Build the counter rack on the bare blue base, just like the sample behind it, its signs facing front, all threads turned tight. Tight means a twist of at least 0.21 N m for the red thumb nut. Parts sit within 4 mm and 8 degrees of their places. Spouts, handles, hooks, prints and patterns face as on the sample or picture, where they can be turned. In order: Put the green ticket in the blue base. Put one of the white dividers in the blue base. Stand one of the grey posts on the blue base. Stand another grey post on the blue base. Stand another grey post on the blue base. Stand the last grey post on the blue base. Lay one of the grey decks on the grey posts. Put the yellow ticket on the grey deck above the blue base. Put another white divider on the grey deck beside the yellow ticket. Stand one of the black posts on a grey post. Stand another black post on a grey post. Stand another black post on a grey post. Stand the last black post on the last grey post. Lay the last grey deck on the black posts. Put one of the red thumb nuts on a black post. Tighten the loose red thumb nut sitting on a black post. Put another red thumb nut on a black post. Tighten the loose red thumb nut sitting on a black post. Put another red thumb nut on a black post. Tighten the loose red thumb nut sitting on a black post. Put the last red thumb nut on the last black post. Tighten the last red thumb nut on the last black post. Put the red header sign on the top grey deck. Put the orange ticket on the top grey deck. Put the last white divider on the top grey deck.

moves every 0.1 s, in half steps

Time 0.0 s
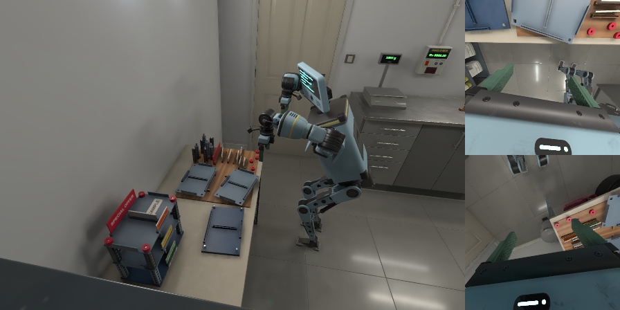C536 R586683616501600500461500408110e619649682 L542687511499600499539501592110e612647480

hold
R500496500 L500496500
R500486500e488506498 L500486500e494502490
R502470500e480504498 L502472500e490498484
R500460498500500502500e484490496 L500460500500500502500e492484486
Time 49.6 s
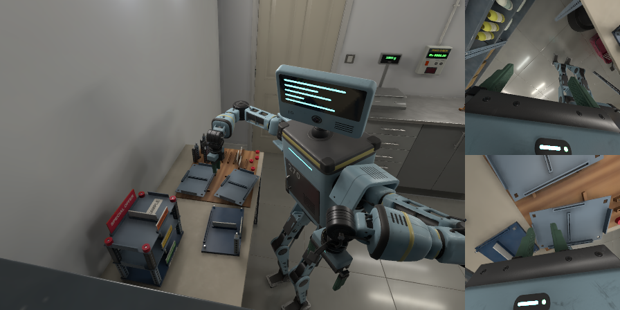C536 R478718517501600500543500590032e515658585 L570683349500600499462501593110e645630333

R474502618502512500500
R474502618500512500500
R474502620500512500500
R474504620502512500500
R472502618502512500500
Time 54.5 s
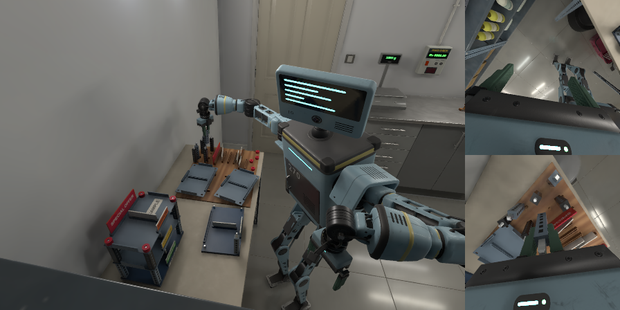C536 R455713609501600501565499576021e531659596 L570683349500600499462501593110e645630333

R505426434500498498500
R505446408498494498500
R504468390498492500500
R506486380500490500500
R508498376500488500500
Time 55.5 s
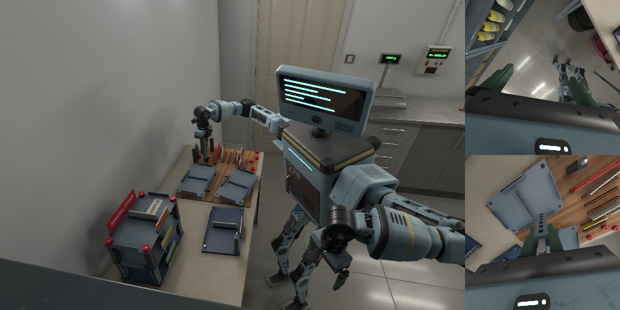C536 R459703547501600500550499586021e523657592 L570683349500600499462501593110e645630333

R508506376500488500500
R508504376498490500500
R508504378498490500500
R506504378500488500500
R506502376500488500500
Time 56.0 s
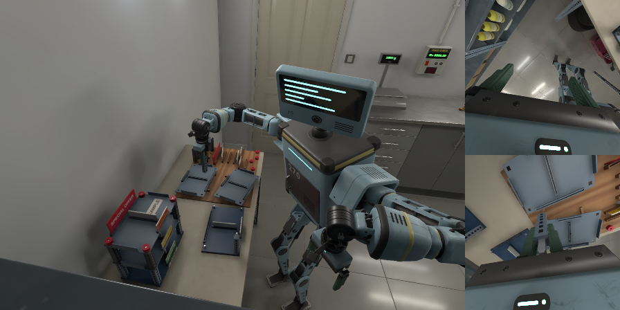C536 R461705513501600501541499591021e508658577 L570683349500600499463501593110e645630333

R508502376500488500500e443494421
R508504378500488500500e449494417
R508504378498490500500e453496411
R508504376498490500500
R508504376500488500500
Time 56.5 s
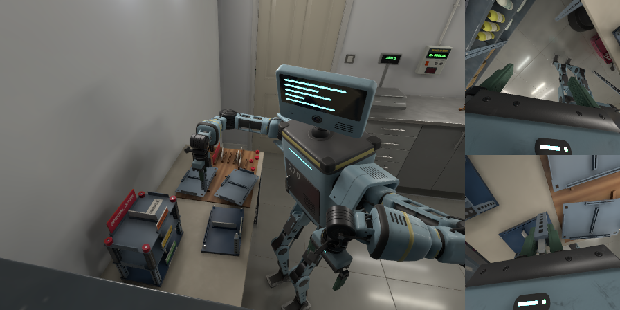C536 R464706479501600501531499595021e494657553 L570683349500600499463501593110e645630333

R508502376500488500500
R508504378498488500500
R508504378498488502500
R508504378500490502500
R508506378500490500500
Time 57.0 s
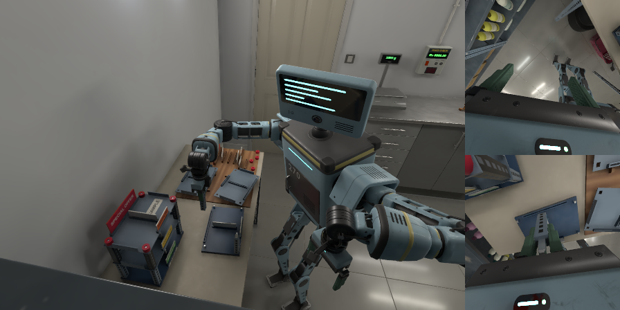C536 R466707445501600501520499598021e488657522 L570683349500600499463501593110e645630333

R508512378498488500500
R506526384498488500500
R506542398500490502500
R505560426500494502500
R501572454
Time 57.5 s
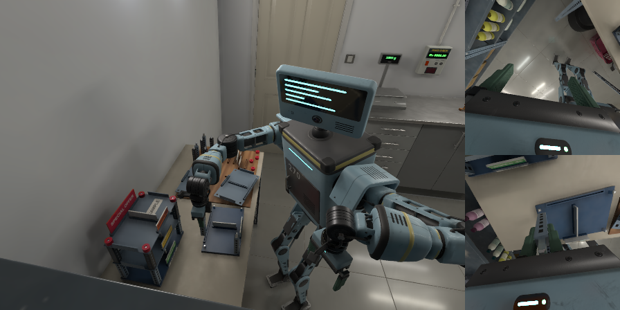C536 R468718419501600501512499599021e494661492 L570683349500600499463501593110e645630333

R498574480
R498568496
R498552502
R500532502
R502512500
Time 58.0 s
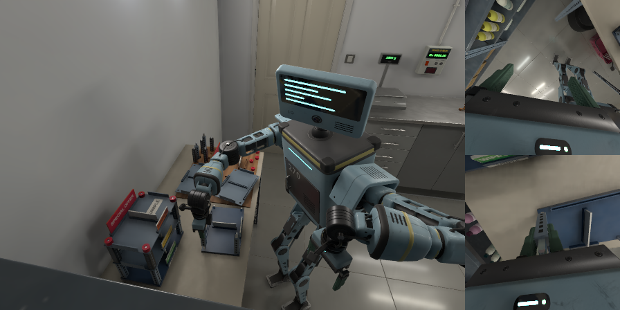C536 R468732417501600500512500599021e497669488 L570683349500600499463501593110e645630333

hold
R500500500
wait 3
R500500500
R500504502
R500508502
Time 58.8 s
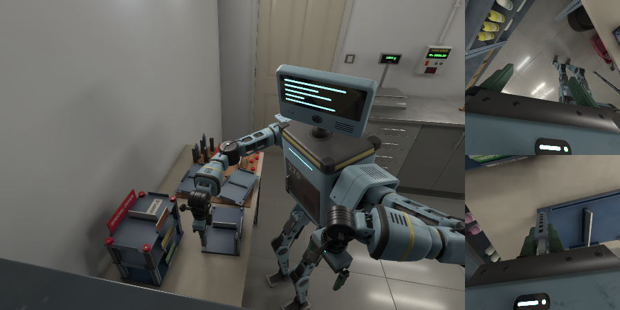C536 R468733417501600500512499599021e497670488 L570683349500600499463501593110e645630333

R500510500
R500510500
R500510500
R500508500
R500508500
